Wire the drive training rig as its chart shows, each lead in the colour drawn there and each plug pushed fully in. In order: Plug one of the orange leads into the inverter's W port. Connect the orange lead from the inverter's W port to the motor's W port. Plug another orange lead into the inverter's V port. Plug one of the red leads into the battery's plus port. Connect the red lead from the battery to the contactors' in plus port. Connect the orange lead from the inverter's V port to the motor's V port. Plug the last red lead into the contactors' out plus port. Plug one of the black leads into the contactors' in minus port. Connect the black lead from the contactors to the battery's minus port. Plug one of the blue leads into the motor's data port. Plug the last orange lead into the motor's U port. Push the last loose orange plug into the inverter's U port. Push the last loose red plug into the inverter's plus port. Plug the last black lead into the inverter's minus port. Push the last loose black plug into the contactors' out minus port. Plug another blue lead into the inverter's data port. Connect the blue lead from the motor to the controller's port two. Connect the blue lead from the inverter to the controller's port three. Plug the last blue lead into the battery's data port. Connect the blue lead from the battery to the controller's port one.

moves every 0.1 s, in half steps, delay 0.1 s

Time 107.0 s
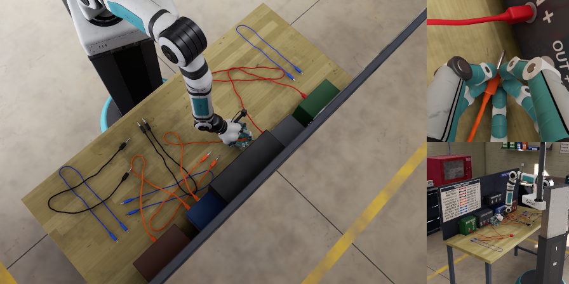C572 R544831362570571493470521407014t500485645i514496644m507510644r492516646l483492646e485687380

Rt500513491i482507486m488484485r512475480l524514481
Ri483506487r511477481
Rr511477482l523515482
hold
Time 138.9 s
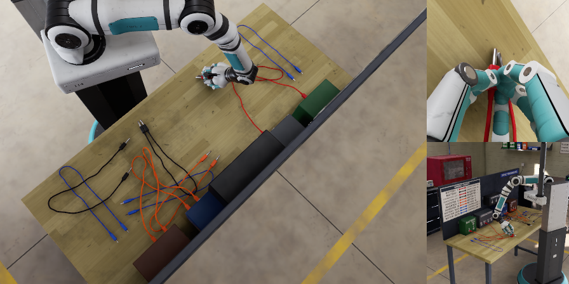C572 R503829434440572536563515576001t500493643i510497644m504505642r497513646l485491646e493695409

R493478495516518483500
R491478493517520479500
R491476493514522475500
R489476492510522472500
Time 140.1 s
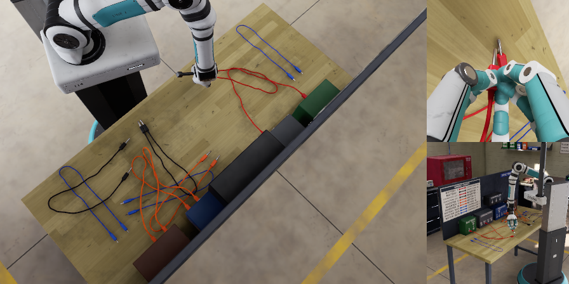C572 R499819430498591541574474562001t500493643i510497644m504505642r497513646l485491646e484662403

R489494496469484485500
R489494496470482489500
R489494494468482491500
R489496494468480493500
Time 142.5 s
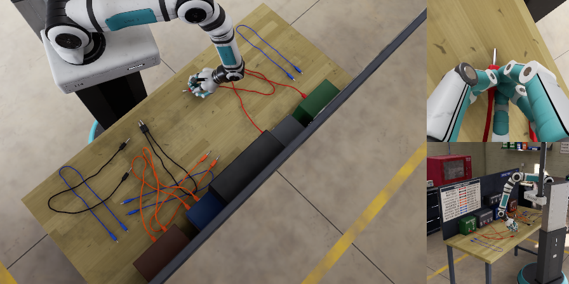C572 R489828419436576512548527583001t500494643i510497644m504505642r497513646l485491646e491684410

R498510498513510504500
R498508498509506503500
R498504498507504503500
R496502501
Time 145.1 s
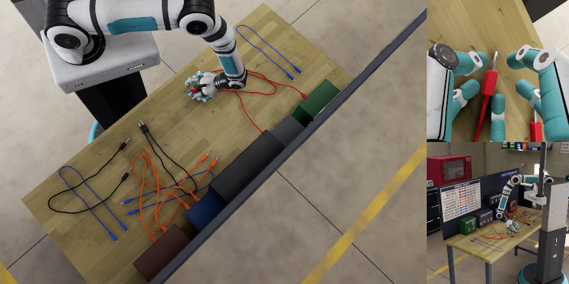C572 R489831419431571515542522588046t500469646i529490647m518525647r482525646l471490647e492692407

R496502501500478500500l499501500
R496502501500486500500
Rr498501501
hold
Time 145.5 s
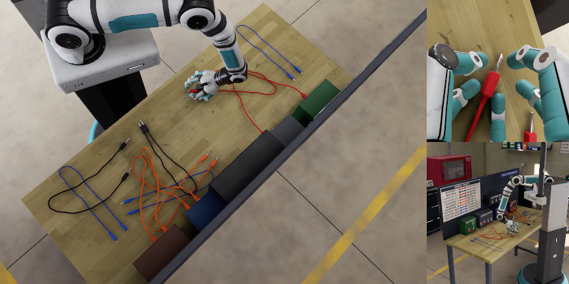C572 R489831419430571505529522593045t500469646i529490647m518525647r483524646l472490646e492693411

Rt500501500i499501500m499498500r499500501l499501501
Rt500504500i495502500m497495500r502497501l503502501
Rt500508501i492503500m495493500r504494501l506503501
Rt500510500i490503500m493491499r505492500l509504500
Rt500511500i489504500m493491500r506491500l511504500
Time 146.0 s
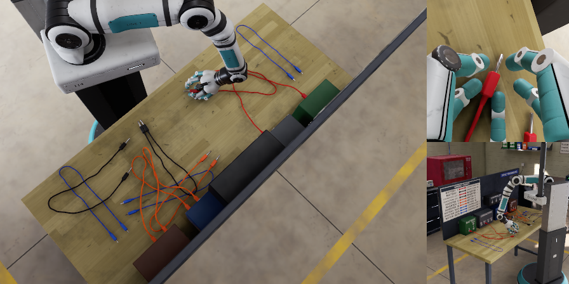C572 R489831419430571505528522593037t500473647i525492647m516521647r485522647l475491647e492693412

Rt500511500i489504500m493490500r503495500l506502500
Rt500506500i494502500m497496500r499500499l499501499
Rt500505499i495502499m497496499
Rt500502498i495501497m497496497r504492497l508505497
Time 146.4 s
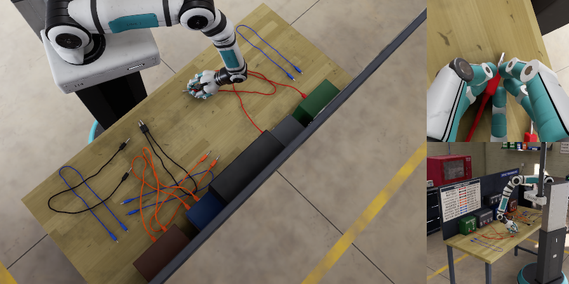C572 R489831419430571505529522593017t500485647i514496647m508511647r489518648l481492648e492693411

Rt500509494i486504491m491488491r510483491l519508491
Rt500515490i477507483m486480483r516475483l528511483
Rt500516490i477508482m487480482r514475481l526513481
Rt500513492i479507484m487482484r512477483l523513483
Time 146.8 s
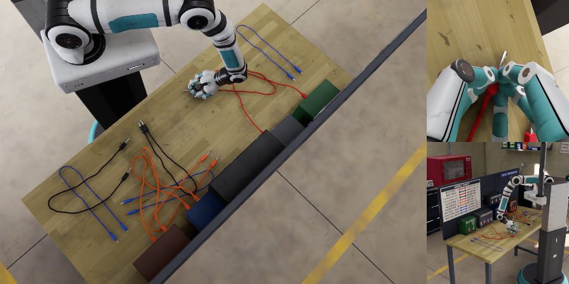C572 R489831419430571505529522593006t500490644i509497644m505507644r495515645l487491645e492693411

Rt500516489i475508479m485478479r514474478l526515478
hold
Rr513474479
Ri475508480
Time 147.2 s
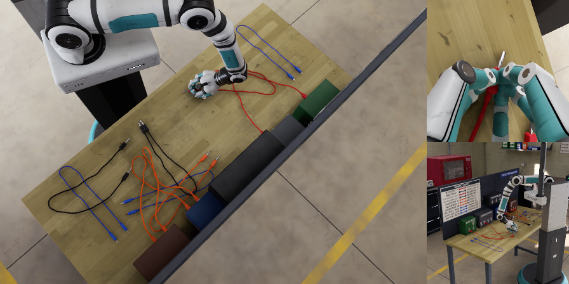C572 R489831419430571505529522593004t500492643i508498644m504507644r496514645l488490645e492693411

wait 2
R498490500500496500500
R500480500500492500500
R502474498500486500500
R503468495500482502500
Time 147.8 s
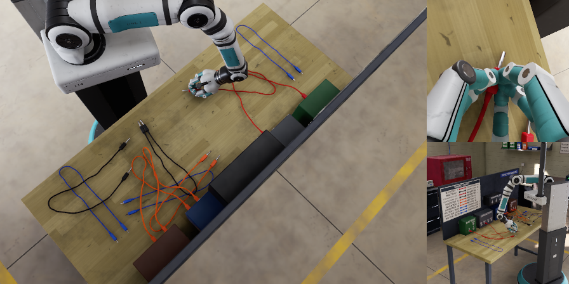C572 R489829419429571503526522594004t500492643i508498644m504507644r496514645l488490645e492691412

R507464493500478502500
R510462488500472502500
R516462483498468502500
R517466481498464502500
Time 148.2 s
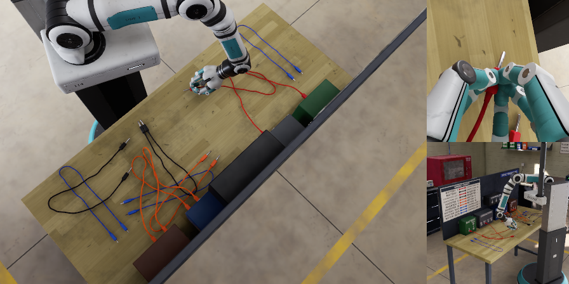C572 R491822417429570491509522597004t500492643i508498644m504507644r496514645l488490645e491686416

R521468478498462502500
R523472476498462502500
R525476476498462502500
R524478474498464502500
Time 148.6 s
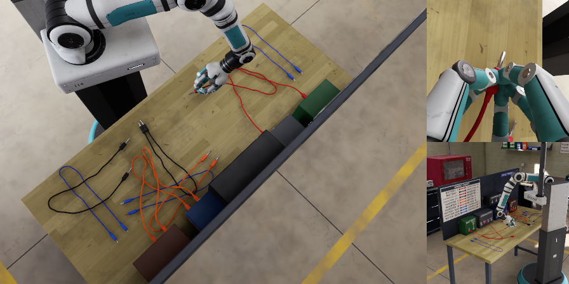C572 R496815411433569471481522596004t500492643i508498644m504507644r496514645l488490645e489683420

R524482472498464502500
R524484472498462502500
R524486472498462500500
R526486472498462500500
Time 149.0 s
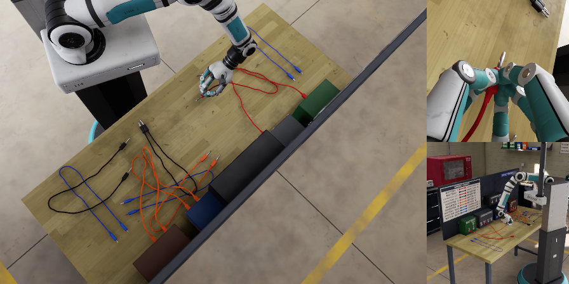C572 R502811405443567453455523586004t500492643i508498644m504507644r496514645l488490645e488681423

R526488470498462500500
R526492470498464500500
R528494469498464500500
R527494467498462500500
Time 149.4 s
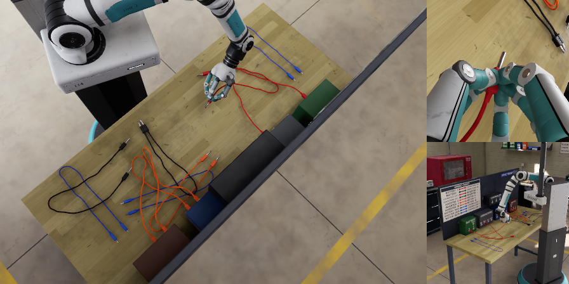C572 R509809398458566438432523570004t500492643i508498644m504507644r496514645l488490645e487678424

R527496467498462500500
R527498467498462500500
R527500467498462500500
R527500465498464500500
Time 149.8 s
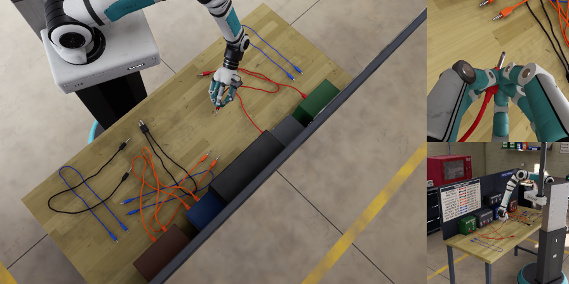C572 R516809391477565427415523547004t500492643i508498644m504507644r496514645l488490645e487676424

R527502465496464499500
R527504467496462499500r513474479l525516479
R527506467498462500500
R529508465498464498500
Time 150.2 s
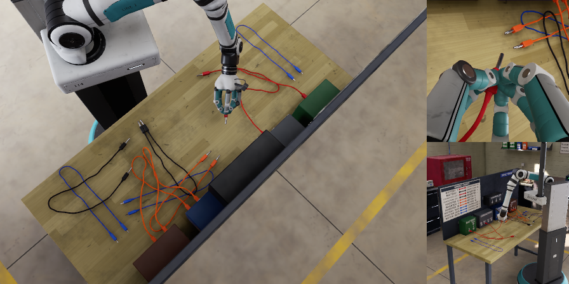C572 R523810383498563422405524521004t500492643i508498644m504507644r496514645l489490645e487675423

R529510463498464498500
R527512465498462498500
R527516465498464498500
R527520465498464498500
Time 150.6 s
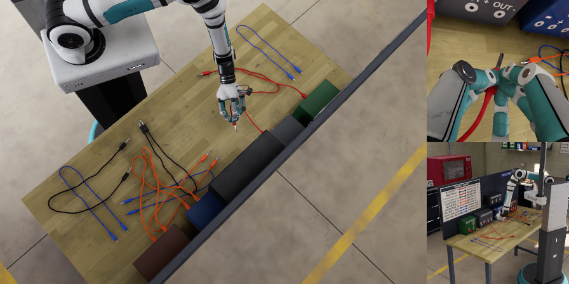C572 R531812375520562424403524494003t500492643i508498644m504507644r496514645l489490645e488676418

R529524465498464498500
R527526465500464498500
R524530470500468498500l525517479
R518530473498472498500
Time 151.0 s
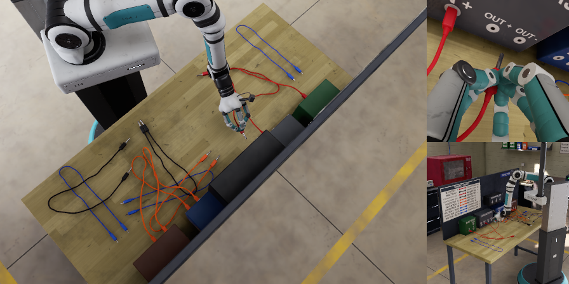C572 R538817368540561431408524468003t500492643i508498644m504507644r496514645l489490645e490680409

R515526479498478498500
R510522486500484498500
R503512493
R500502498
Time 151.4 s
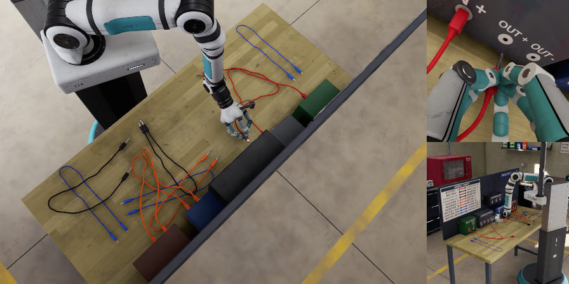C572 R542824363552560439415524453003t500492643i508498644m504507644r496514645l489490645e492686402

hold
R498498500500498500500
hold
hold
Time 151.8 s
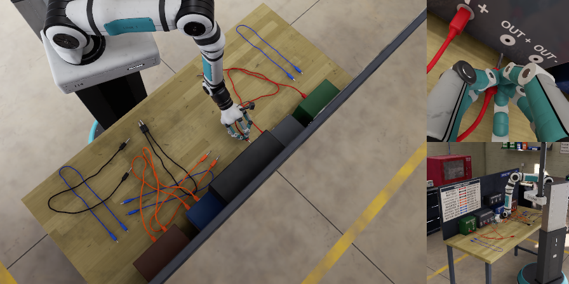C572 R542825363553560439416525452003t500492643i508498644m504507644r496514645l489490645e492686401

hold
hold
R505496495495500493500
R513496490488502488500
R510498488
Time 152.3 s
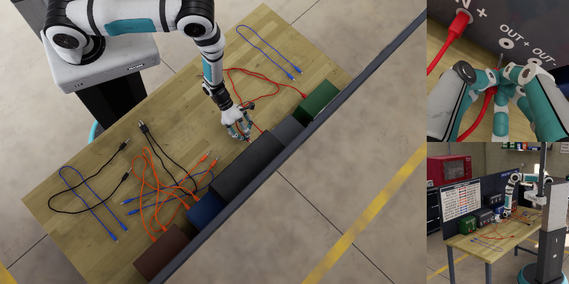C572 R544824362555556438417526451003t500492643i508498644m504507644r496514645l489490645e492687401

R509498491
R505498491
R503498493
R505498493
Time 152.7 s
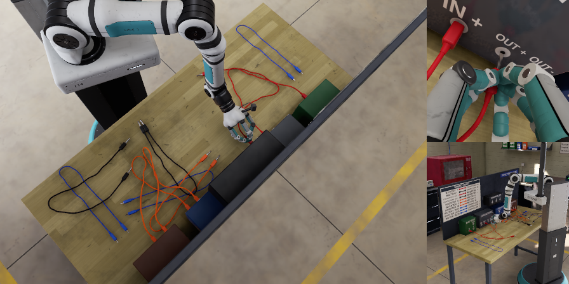C572 R546824360555554436417526451003t500493643i508498644m504507644r496514645l489490645e492690401

R505498493
hold
hold
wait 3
R503498495
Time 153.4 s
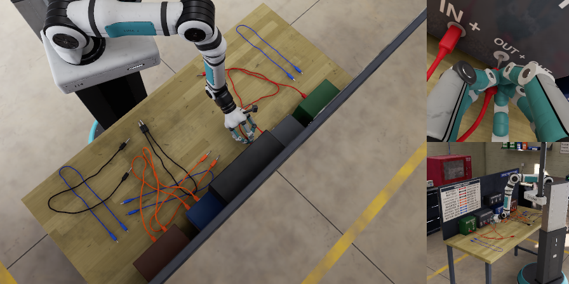C572 R547824359555554436417527451003t500493643i508498644m504507644r496514645l489490645e492690400

R508496489
R510498486
R512498486
R514496484
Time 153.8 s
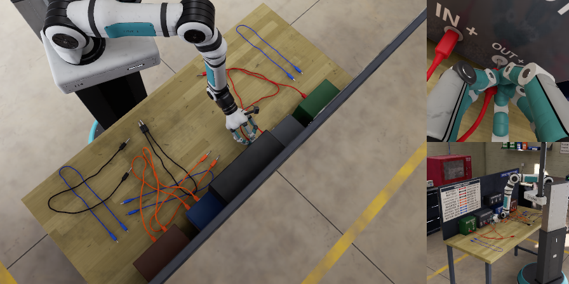C572 R548824357555554436417526451003t500493643i508498644m504507644r496514645l489490645e492691398

R516496483
R517498481
R519496479
R516496483
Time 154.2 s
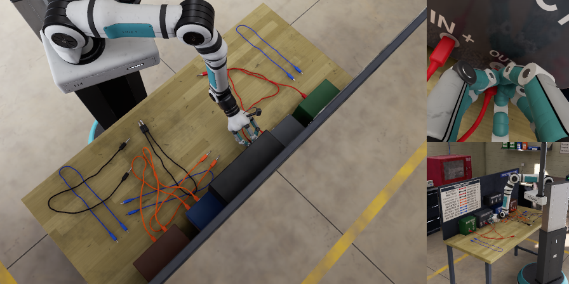C572 R550824355555554436417526451003t500493643i508498644m503507644r496514645l489490645e492691397

hold
hold
R505496495t500507495i487504491m492488491r507486491l514509491
R502496498t500499500i499500500m500499500r500499500l501500500
R500496500i501500500m500501500r499500500l499500500
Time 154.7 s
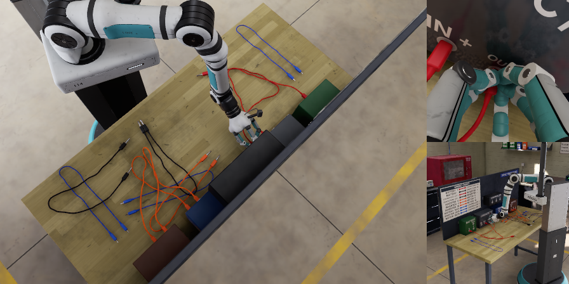C572 R551824354555554436417526451004t500493643i509498644m503507644r495514645l488490645e492691396

R498496500m501501500
R493494505t500497500i503499499m503504500r498500499l498501499
R486492512t500491502i508497501m507508501r495502500l493501500
R482488517t500487503i511496502m509510502r492505501l489500501
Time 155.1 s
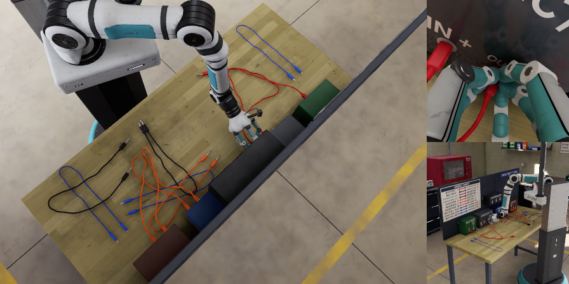C572 R551824355555554436417527451010t500490643i512497645m505509644r493517646l486489646e492691396

R479482520t500485503i513495502m510512502r489508501l485500501
R475472524t500488501i512496501m508510501r491508500l488500501
R474462526t500492500i508497500m505507501r495505500l494500500
R474458526r499502500l499500500
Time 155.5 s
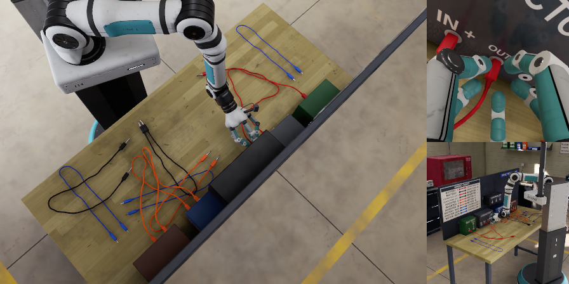C572 R547820359555554436417527451039t500473647i525492646m515521646r483524647l472490646e492686400

R475460522
R484474513m501501500
hold
hold
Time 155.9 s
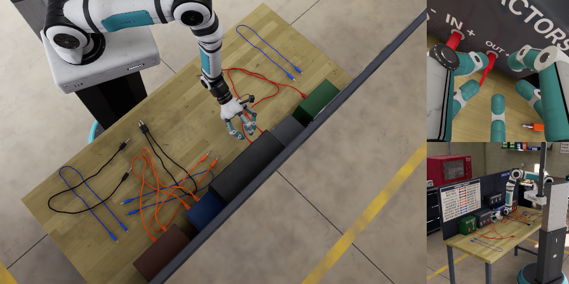C572 R542812364555554436417527451046t500469646i529491646m518525647r482526647l471490646e490678404

hold
hold
R498498500
R494492503500502498500
R487480506502508498500
